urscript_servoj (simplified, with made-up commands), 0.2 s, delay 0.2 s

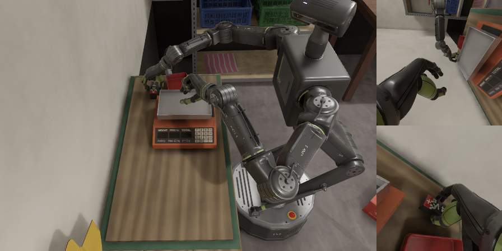R joints 74 39 -77 78 48 -61 50, 652 -233 50, 6 0 -100, 100 -7 6, 47, tips 15 16 124, 24 78 125, 6 78 125, -10 40 66, -22 39 60. L joints 81 55 -56 118 89 -51 -45, 492 104 298, 73 -19 -65, 11 98 -17, 31, tips 14 -23 124, 23 -70 125, 6 -70 125, -10 -40 66, -22 -39 59. Torso joints 353. Base. Camera 470 883 1012, 1 -66 -75, -100 1 -3
right: servoj([1.2982, 0.6834, -1.3489, 1.3681, 0.8403, -1.0690, 0.8646])
right: rq_move(130)
right: set_thumb([0.015, 0.016, 0.124])
right: set_index([0.024, 0.078, 0.125])
right: set_middle([0.006, 0.078, 0.125])
right: set_ring([-0.010, 0.040, 0.066])
right: set_little([-0.022, 0.039, 0.060])
left: servoj([1.4183, 0.9679, -0.9823, 2.0660, 1.5501, -0.8882, -0.7863])
left: rq_move(171)
left: set_thumb([0.014, -0.023, 0.124])
left: set_index([0.023, -0.070, 0.125])
left: set_middle([0.006, -0.070, 0.125])
left: set_ring([-0.010, -0.040, 0.066])
left: set_little([-0.022, -0.039, 0.059])
set_torso([0.353])
set_base([0.000, 0.000, 0.0000])

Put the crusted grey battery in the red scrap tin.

right: servoj([1.2973, 0.6846, -1.3489, 1.3693, 0.8396, -1.0684, 0.8649])
right: rq_move(157)
right: set_thumb([0.015, 0.021, 0.124])
right: set_index([0.024, 0.073, 0.125])
right: set_middle([0.006, 0.073, 0.125])
left: set_ring([-0.010, -0.041, 0.065])
left: set_little([-0.021, -0.039, 0.059])
set_base([0.000, 0.000, 0.0004])
